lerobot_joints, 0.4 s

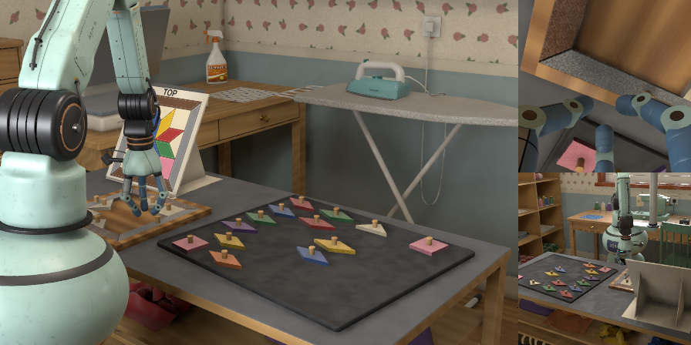R joints -27 33 125 -8 17 40, 341 184 853, 0 1 -100, 100 -10 0, 25, tips 0 -20 147, 18 10 146, -18 10 146. Torso joints 303. Base. Camera -631 -1018 1413, 72 63 -30, 65 -76 -2
{"j1.pos": -26.9, "j2.pos": 32.7, "j3.pos": 124.7, "j4.pos": -8.0, "j5.pos": 17.1, "j6.pos": 40.0, "grip.pos": 18, "thumb_x.pos": 0.0, "thumb_y.pos": -20.4, "thumb_z.pos": 146.8, "index_x.pos": 17.6, "index_y.pos": 10.1, "index_z.pos": 146.5, "middle_x.pos": -17.9, "middle_y.pos": 10.5, "middle_z.pos": 146.3, "t1.pos": 302.9, "forward.pos": 0.0, "left.pos": 0.0, "turn_left.pos": 0.0}

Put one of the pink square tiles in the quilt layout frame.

{"j1.pos": -12.2, "j2.pos": 32.5, "j3.pos": 128.5, "j4.pos": -6.0, "j5.pos": 13.1, "j6.pos": 26.4, "grip.pos": 17, "thumb_x.pos": 0.0, "thumb_y.pos": -20.3, "thumb_z.pos": 146.9, "index_x.pos": 18.1, "index_y.pos": 10.7, "index_z.pos": 146.5, "middle_x.pos": -18.0, "middle_y.pos": 10.4, "middle_z.pos": 146.3, "t1.pos": 302.9, "forward.pos": 0.0, "left.pos": 0.0, "turn_left.pos": 0.0}
